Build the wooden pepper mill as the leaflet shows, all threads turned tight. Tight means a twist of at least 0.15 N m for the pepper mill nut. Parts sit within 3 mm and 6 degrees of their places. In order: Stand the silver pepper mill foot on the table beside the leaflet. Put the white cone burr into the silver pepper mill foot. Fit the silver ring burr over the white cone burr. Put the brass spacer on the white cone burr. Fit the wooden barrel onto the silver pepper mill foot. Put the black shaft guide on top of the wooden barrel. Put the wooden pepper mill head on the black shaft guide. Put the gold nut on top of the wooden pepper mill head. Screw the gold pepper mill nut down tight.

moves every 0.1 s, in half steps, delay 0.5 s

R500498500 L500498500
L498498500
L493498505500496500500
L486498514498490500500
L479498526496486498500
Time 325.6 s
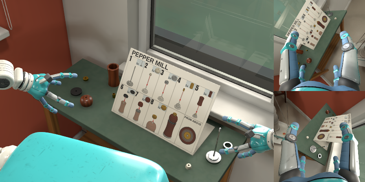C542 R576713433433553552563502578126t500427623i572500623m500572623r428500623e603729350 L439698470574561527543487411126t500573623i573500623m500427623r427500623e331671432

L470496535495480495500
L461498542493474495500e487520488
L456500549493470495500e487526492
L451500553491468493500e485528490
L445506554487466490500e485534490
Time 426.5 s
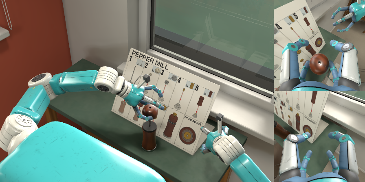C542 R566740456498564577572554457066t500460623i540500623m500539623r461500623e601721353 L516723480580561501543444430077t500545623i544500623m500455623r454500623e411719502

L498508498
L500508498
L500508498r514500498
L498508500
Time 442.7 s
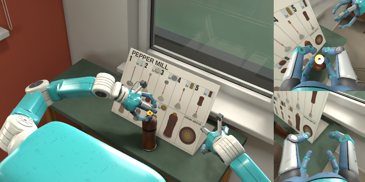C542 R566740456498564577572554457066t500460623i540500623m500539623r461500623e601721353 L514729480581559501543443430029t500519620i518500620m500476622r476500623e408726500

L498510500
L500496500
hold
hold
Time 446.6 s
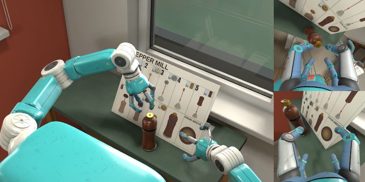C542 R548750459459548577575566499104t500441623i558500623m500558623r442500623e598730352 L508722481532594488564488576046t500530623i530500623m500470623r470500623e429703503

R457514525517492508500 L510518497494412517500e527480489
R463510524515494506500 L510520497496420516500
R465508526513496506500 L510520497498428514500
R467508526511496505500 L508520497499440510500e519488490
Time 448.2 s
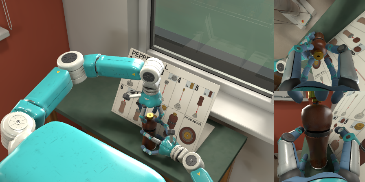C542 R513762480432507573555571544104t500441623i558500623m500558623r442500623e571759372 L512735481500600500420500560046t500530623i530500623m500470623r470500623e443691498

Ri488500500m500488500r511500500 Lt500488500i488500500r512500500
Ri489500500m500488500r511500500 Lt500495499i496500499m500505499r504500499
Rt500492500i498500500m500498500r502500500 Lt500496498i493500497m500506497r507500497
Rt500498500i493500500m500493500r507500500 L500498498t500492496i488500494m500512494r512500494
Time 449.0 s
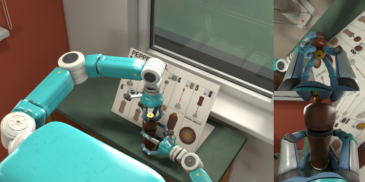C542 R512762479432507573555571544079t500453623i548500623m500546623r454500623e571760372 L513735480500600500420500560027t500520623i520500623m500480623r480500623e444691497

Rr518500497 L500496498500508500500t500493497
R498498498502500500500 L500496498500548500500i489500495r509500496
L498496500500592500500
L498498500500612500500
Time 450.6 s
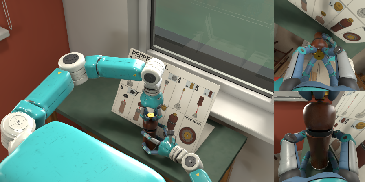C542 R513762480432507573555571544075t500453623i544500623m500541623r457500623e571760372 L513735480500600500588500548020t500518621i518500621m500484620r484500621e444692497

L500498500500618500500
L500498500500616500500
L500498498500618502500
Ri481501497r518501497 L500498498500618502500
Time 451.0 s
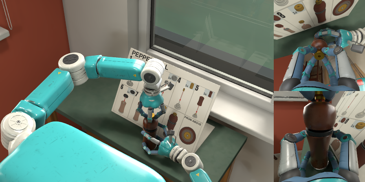C542 R513762480432507573555571544075t500453623i544500623m500541623r457500623e571760372 L513736480500600500593500463020t500518621i518500621m500484620r484500621e444693497

R496498498 L500498498500616500500
L500498498498616500500
Ri481501497r518501497 L500498498498618500500
Ri481501497r518501497 L500498498500618500500
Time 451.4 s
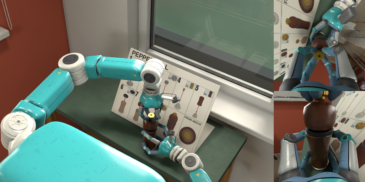C542 R513762480432507573555571544075t500453623i544500623m500541623r457500623e571760371 L513736480500600500531500405020t500518621i518500621m500484620r484500621e444693497

Ri481501497r518501497 L500498498500618500500
Ri481501497r517501497 L500498498500616502500
Ri481501497r517501497 L500498498500608502500
Ri481502497r517502497 L498498498500568500500
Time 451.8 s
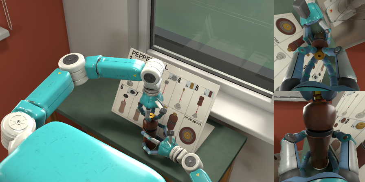C542 R513762479432507573555571545075t500453623i544500623m500541623r458500623e571760371 L513736480500600500446500416020t500518621i518500621m500484620r484500621e444693497

Ri481502497r518502497 L498498498500526500500
Ri481502497r518502497 Lt500492496i487501494m501511494r512501494
Ri481502497r517502497 Lt500494497i490501496m501508496r509501496
Ri481502497r517502497 Lt500495498i492501497m501506497r507501497
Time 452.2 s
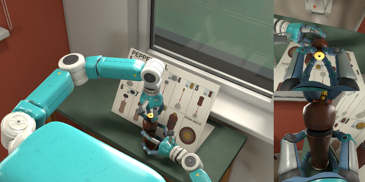C542 R512763479432507573555571545075t500453623i544500623m500541623r458500623e571760372 L513736480500600500401499487020t500518621i518500621m500485620r484500621e444693497

Ri481502497r518502497 Lt500498499i497500499m500502499r503500499
Ri481502497r518502497 Lt500501500i500500499m500499500r499500500
Ri481502497r518502497 L500498498t500502500i502500500m500498500r498500500
Ri481502497r517502497 Lt500503500i503500500m500497500r497500500
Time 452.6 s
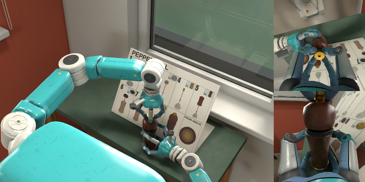C542 R512763479432507573555571545075t500453623i544500623m500541623r457500623e571760372 L513736480499600500400499508021t500519622i518500622m500484620r484500621e444693497

Ri481502497r517502497
Ri481502497r518502497
Ri481502497r518502497
Ri481502497r518502497 L498496498500492498500t500501500i502500500m500496501r496500500
Ri481502497r518502497 L498490498500450498500t500502501i503500501m500495502r495500501e500504500
Ri481502497r518502497 L496486500500408500500t500502501i503500501m500495502
Ri481502497r518502497 L496492498500388500500t500502501r497500502
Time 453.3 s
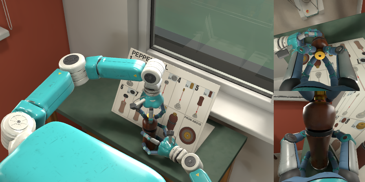C542 R512763479432507573555571545075t500453623i544500623m500541623r457500623e571760372 L513736480499600500400499508028t500522622i522500622m500481621r481500621e444693497

Ri481503497r518503497 L498496498502384500500m500498501r498500501
Ri481503497r517503497 L500496498502382500500
Ri481503497r517503497 L498496498500382498500t500501500i501500500
Ri481503497r518503497 L498498500500384498500m500499500
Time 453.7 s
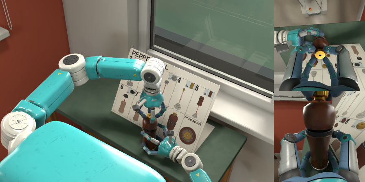C542 R512763479432507573555570545075t500453623i544500623m500541623r457500623e570760371 L513734480500600500404500472034t500524623i524500623m500477622r477500622e444693497

Ri481503497r518503497 L498498500500384500500
Ri481503497r518503497 L500498498500382500500
Ri481503497r518503497 L500498498500382500500
Ri481503497r518503497 L498496498502384498500
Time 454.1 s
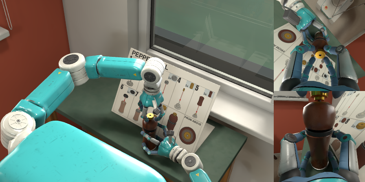C542 R512763479432507573555571545075t500453623i544500623m500541623r457500623e570760371 L513734480500600500460500408037t500525623i525500623m500475623r475500623e444693497

Ri481503497r518503497 L498496498502384498500
Ri481503497r518503497 L498496498500384500500
Ri481503497r517503497 L498496500500384500500
Ri481503497r518503497 L500498500500382500500
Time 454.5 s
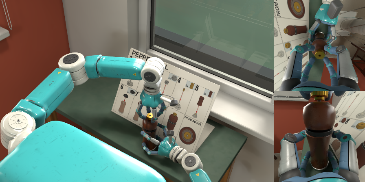C542 R512763479432507573555570545075t500453623i544500623m500541623r457500623e570760371 L513734480500600499546500411038t500526623i525500623m500474623r475500623e444692497

Ri481503497r518503497 L500498498502382498500
Ri481503497r518503497 L498498498502384500500
Ri481503497r518503497 L498496498500382500500
Ri481503497r517503497 L498496500500382498500
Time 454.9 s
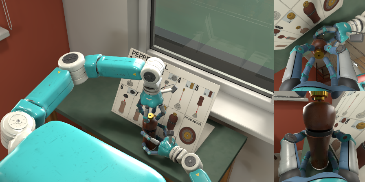C542 R512763479432507573555571545075t500453623i544500623m500541623r457500623e570760371 L513734480500600500597500478038t500526623i525500623m500474623r475500623e444691497

Ri481503497r517503497 L498498500502384498500
Ri481503497r518503497 L498498498500384500500
Ri481504497r518504497 L500498498500382500500
Ri481504497r518504497 L500496500500382500500
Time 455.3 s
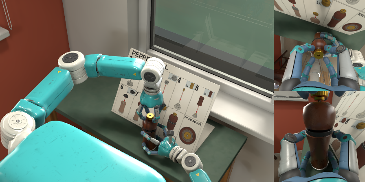C542 R512763479432507573555571545075t500453623i544500623m500541623r457500623e570760371 L513734480500600500579501561038t500526623i525500623m500474623r475500623e444691497

Ri481504497r517504497 L498496498500384500500
Ri481504497r517504497 L498498498500384500500
Ri481504497r518504497 L498498498502390500500t500496500i497500500m500504500r504500500
Ri481504497r518504497 L500496500502432500500t500492500i492500500m500508500r508500500
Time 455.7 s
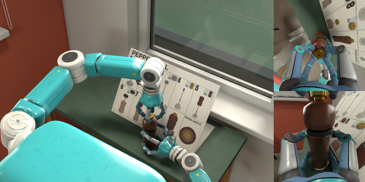C542 R512763479432507573555571545075t500453623i544500623m500541623r457500623e570760371 L513734480500600500503500600038t500526623i525500623m500474623r475500623e444690497

Ri481504497r518504497 L500496498500476498500t500496499i495500498m500506498r506500498
Ri481504497r518504497 Lt500498500i498500500m500502500r502500500
Ri481504497r518504497 L498498498500500500500i496500500m500504500r504500500
Rt500508499i482504497r518504497 Lt500501500i498500501m500503501r503500501
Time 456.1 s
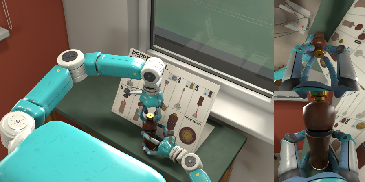C542 R512763479432507573555571545075t500453623i544500623m500541623r457500623e570760371 L513734480500600500426500568037t500525623i525500623m500475623r475500623e443689497

Ri482504497r518504497 Lt500501500i496500500m500504500
Ri482504497r518504497 Lt500497499i497500499m500502499r503500499
Ri482504497r517504497 Lt500493498i492500496m500507496r508500496
Ri482504497r517504497 Lt500490496i487500493m500512493r513500493
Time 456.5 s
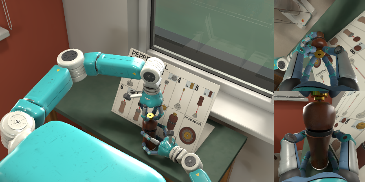C542 R512763479432507573555571545075t500453623i544500623m500541623r457500623e570760371 L513734480500600500419500559027t500521623i520500623m500480623r481500623e443689497

Ri482504497r518504497 L500498500500508500500t500490496i485500493m500513493r514500492
Ri482504497r518504497 L500496500500550500500i486500493r514500493
Ri482504497r518504497 L498496498500592500500t500491496m500513494
Ri482504497r518504497 L498496498500612500500i485500493r514500493e500512500
Ri482504497m500483497r517504497 L498496500500616500500t500490495m500514493
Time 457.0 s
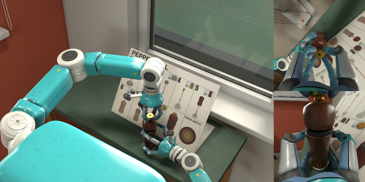C542 R512763479432507573555571545075t500453623i544500623m500541623r457500623e570760371 L513734480500600500419500559022t500519622i518500623m500484622r483500623e443689497

Ri482504497r517504497 L500496500500618500500i484500492
Ri482504497r518504497 L500496500500618500500r515500492
Ri481504497r518504497 L500496498500616500500m500515492
Ri481504497r518504497 L500496498500616500500
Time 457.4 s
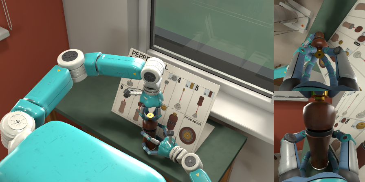C542 R512763479432507573555571545075t500453623i544500623m500541623r457500623e570760371 L513734480500600500455500589021t500518622i518500622m500484622r484500622e444690497

Ri481504497r518504497 L500496500500618500500
Ri481504497r518504497 L498496500500618500500
Ri481504497r518504497 L498496500500616500500
Ri481504497r518504497 L500496500500616500500
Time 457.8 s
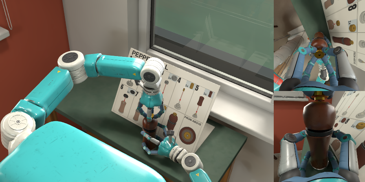C542 R512762480432507573555571544075t500453623i544500623m500541623r457500623e571760372 L513734480500600500540500592020t500518622i518500622m500484622r484500622e444691497

Ri481504497r518504497 L500496498500618500500
Ri481504497r518504497 L500498498500618500500
Ri481504497r518504497 L500498500500616500500
Ri481504497m500482497r518504497 L500496500500616502500
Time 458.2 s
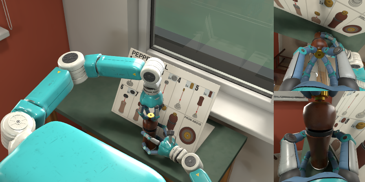C542 R512762480432507573555571544075t500453623i544500623m500541623r457500623e571760371 L513734480500600500596500527020t500518622i517500622m500484622r484500622e443691498

Ri481504497r518504497 L500496498500618502500
Ri481504497r518504497 L500498498500618500500
Ri481504497r518504497 L498498498500618500500
Ri481504497r518504497 L498496498500616500500
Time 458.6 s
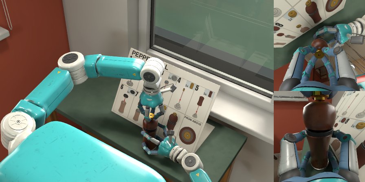C542 R513762479432507573555571544075t500453623i544500623m500541623r458500623e571760371 L513734480500600500582500443020t500518622i517500622m500484622r484500622e444692498

Ri482504497r518504497 L500496498500616500500
Ri482504497r518504497 L500498498500618500500
Ri482505497r518505497 L500498498500618502500
Ri482505497r518505497 L500496498500618502500t500489495i485499492m500514493r515499492
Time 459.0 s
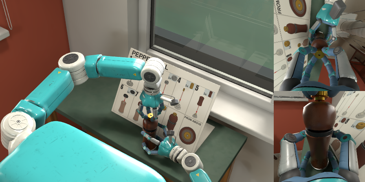C542 R512762479432507573555571545075t500453623i544500623m500541623r458500623e571760371 L513735480500600500509500400020t500518622i517500622m500484622r484500622e444692497

Ri482505497r518505497 L500496498500618500500i485499493r515499493
Ri482505497r518505497 L498498498498608500500i485499492r515499492e502510500
Ri482505497r518505497 L498496498500568500500i485499492r515499492
Ri482505497r518505497 L500496498500524500500i485499492r515499492
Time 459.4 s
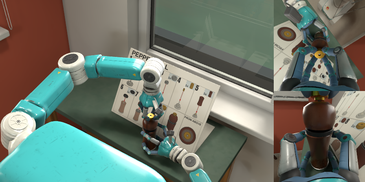C542 R512763479432507573555571545075t500453623i544500623m500541623r458500623e571760371 L513735480500600500429500430020t500518622i517500622m500484622r484500622e444692497

Ri482505497r518505497 L500496498500504500500i485498492r515498492
Ri482505497r518505497 Li485498492r515498492
Ri482505497r518505497 Lt500492496i488499495m500511495r511499495
Ri482505497r518505497 Lt500497499i496500499m500504499r504500499
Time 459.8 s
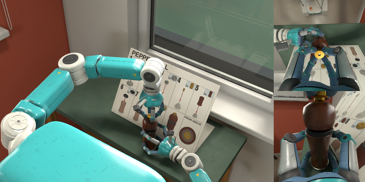C542 R512763479432507573555571545075t500453623i544500623m500541623r458500623e571760372 L513735480500600500400500503020t500518622i517500622m500484622r484500622e444694497

Ri482505497r518505497 Lt500501500i501500500m500499500r499500500
Ri482505497r518505497 Lt500502500i502500500m500498500r498500500
Ri482505497r518505497 Lt500503500i503500500m500497500r497500500
Ri482505497r518505497 Lt500504500i504500500m500496500r496500500
Rt500508500i482505497r518505497 Lt500505500i505500500m500494500r494500500
Ri482505497r518505497 Lt500503500m500494500
Ri482505497r518505497 Li503500500r496500500
Ri482505497r518505497 Lm500497501
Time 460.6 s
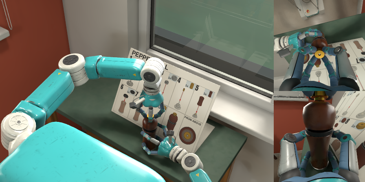C542 R512763479432507573555571545075t500453623i544500623m500541623r457500623e571760372 L513734480500600500400500508026t500521623i520500623m500482622r481500623e444693497

Ri482505497r518505497 L498498498500492500500
Ri482505497r518505497 L498498498500452500500
Ri482505497r518505497 L498498500500408500500
Ri482505497r518505497 L498496500502388500500
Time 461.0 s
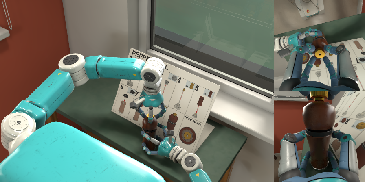C542 R512763479432507573555571545075t500453623i544500623m500541623r457500623e571760372 L513734480500600500400500508036t500525623i524500623m500476622r476500623e444693497

Ri482505497r518505497 L498496498502384500500
Ri482505497r518505497 L498498498500384498500
Ri482505497r518505497 L498498498500382498500
Ri482505497r518505497 L498498500500382500500
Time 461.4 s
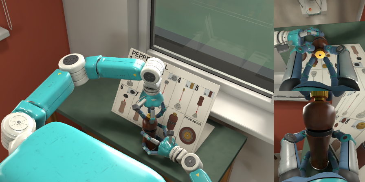C542 R512763479432507573555571545075t500453623i544500623m500541623r457500623e571760372 L513735480500600500404500472037t500525623i525500623m500474623r475500623e444693497

Ri482505497r518505497 L500496498500384500500
Ri482505497r518505497 L500496498500384500500
Ri482505497r518505497 L498496500502382500500
Ri482505497r518505497 L498498500502382498500e500504500
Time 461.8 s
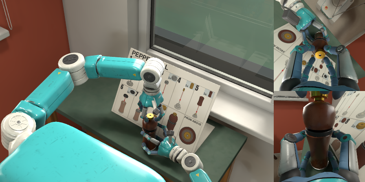C542 R512763479432507573555571545075t500453623i544500623m500541623r457500623e571760372 L513735480500600500460500408037t500525623i525500623m500474623r475500623e444693498

Ri482505497r518505497 L498498498502384498500
Ri482505497r518505497 L498498498500384500500
Ri482505497r518505497 L500498498500384500500
Ri482505497r518505497 L500496498500382498500
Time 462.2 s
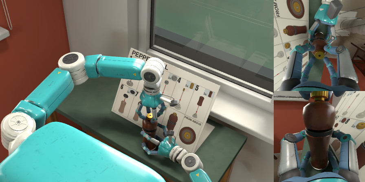C542 R512763479432507573555571545075t500453623i544500623m500541623r457500623e571760372 L513734480500600499535500406037t500525623i525500623m500474623r475500623e444692497

Ri482505497r518505497 L498496498502382498500
Ri482505497r518505497 L498496500502382500500
Ri482505497r518505497 L498498500500384500500
Ri482505497m499482496r518505497 L498498498500384500500
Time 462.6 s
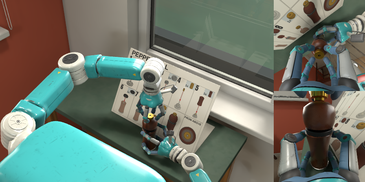C542 R512763479432507573555571545075t500453623i543500623m500541623r457500623e571760371 L513735480500600500597500478037t500525623i525500623m500474623r475500623e444692497

Ri482505497m499482496r518505497 L498498498500382500500
Ri482505497r518505497 L500498498500382498500
Ri482505497r518505497 L500498500502384498500
Ri482505497r518505497 L498496500502384500500
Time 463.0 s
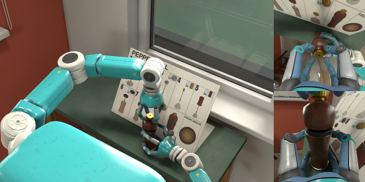C542 R512763479432507573555571545075t500453623i543500623m500541623r457500623e571760371 L513734480500600500579500561037t500525623i525500623m500474623r475500623e444691498

Ri482505497r518505497 L498496498500382500500
Ri482505497r518505497 L500496498500382500500
Ri482505497r518505497 L500498498500392500500t500497500i497500500m500504500r503500500
Ri482505497r518505497 L500498498500432500500t500491500i490500500m500505500r510500500
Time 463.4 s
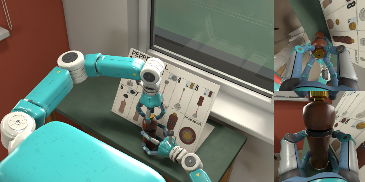C542 R512763479432507573555571545075t500453623i543500623m500541623r457500623e571760371 L513735480500600500503500600037t500525623i525500623m500474623r475500623e443690498

Ri482505497r518505497 Lt500493501m500505500
Ri482505497r518505497 Li495500500m500505500r505500500
Ri482505497r518505497 Lt500501500i501500500m500505500r503500500
Ri482505497r518505497 Lt500497499i496500499m500503499r503500499
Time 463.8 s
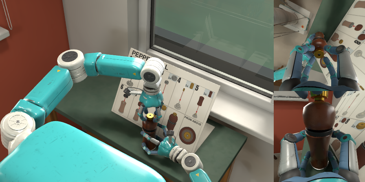C542 R512763479432507573555571545075t500453623i543500623m500541623r457500623e571760371 L513735480500600500426500568036t500524623i525500623m500475623r475500623e444689497

Rt500507499i482505497m499482496r518505497 Lt500492496i488500495m500508496r510500496
Ri482505497m499482496r518505497 Lt500489495i484500493m500511494r513500494
Ri482505497r518505497 L498498498500508498500
Ri482505497m499482496r518505497 L498496498500548498500
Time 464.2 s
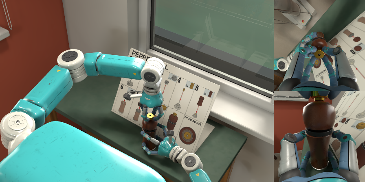C542 R512763479432507573555570545075t500453623i543500623m500541623r457500623e571760371 L513734480499600500420500559026t500519624i519500624m500480623r482500623e443689497

Ri482505497m499482496r518505497 L498496498500592500500i487500494r512500494
Ri482505497m499482496r518505497 L500496498500612502500
Ri482505497m499482496r518505497 L500496498500616500500
Ri482505497m499482496r518505497 L498496498500618500500
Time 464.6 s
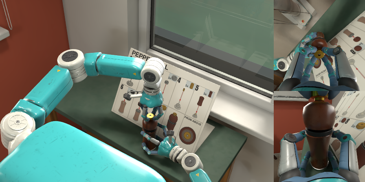C542 R512763479432507573555571545075t500452623i543500623m500541623r457500623e571760371 L513735480500600500421500561021t500518623i518500623m500483622r484500623e443689498

Ri482505497m499482496r518505497 L498496500500618500500
Ri482505497m499482496r518505497 L500496498500616500500
Ri482505497m499482496r518505497 L500496498500616500500
Ri482505497m499482496r518505497 L498496500500618500500
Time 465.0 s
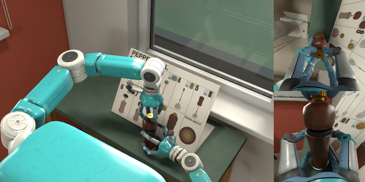C542 R512763479432507573555571545075t500452623i543500623m500541623r457500623e571760371 L513735480500600500486500599021t500518623i518500623m500483622r484500623e443690497

Ri482505497m499482496r518505497 L498496500500618500500
Ri482505497m499482496r518505497 L500496500500616500500e502514500
Ri482505497m499482496r518505497 L500498498500616500500
Ri482505497m499482496r518505497 L500498498500616500500
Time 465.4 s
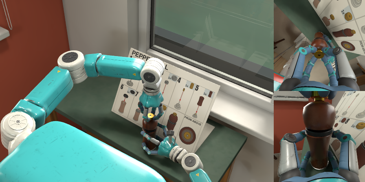C542 R512763479432507573555571545075t500453623i543500623m500541623r457500623e571760371 L513735480500600500567500574021t500517623i518500623m500483622r484500623e444690497

Ri482505497m499482496r518505497 L500496500500618500500t500491496i485500492m500511495r514500493
Ri482505497m499481496r518505497 L500496500500618502500t500489495i483499491m500513494r516500492
Ri482505497m499481496r518505497 L498498498500616502500t500488494i481499490m500514493r518499490
Ri482505497m499482496r518505497 L500496498500618500500
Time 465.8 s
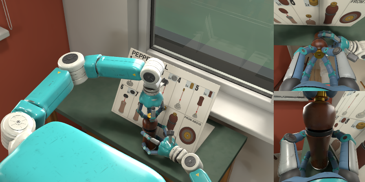C542 R512763479432507573555571544075t500453623i543500623m500541623r457500623e571760372 L513735480500600500600500495021t500517623i518500623m500483622r484500623e444693498

Ri482505497m499482496r518505497 L500496498498618500500i482499490r518499490
Ri482505497m499481496r518505497 L500498498500616500500t500490495i483499491m500512494r516499491
Ri482505497m499481496r518505497 L500498498500616500500t500488494i482499490m500514493r518499490
Ri482505497m499481496r518505497 L498496498500618500500i482499490r518499490
